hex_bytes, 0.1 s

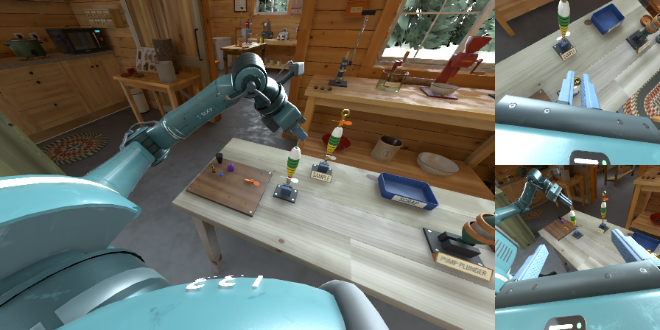R 393 110 0, -44 28 85, 88 -3 47, 110. L 140 229 387, 66 72 22, 31 0 -95, 13. Base. Head 28 41. Camera 473, 0 66 75, 100 0 0

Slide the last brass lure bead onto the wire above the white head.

8008008008008008000007D3800830800800800FFF800800800800800
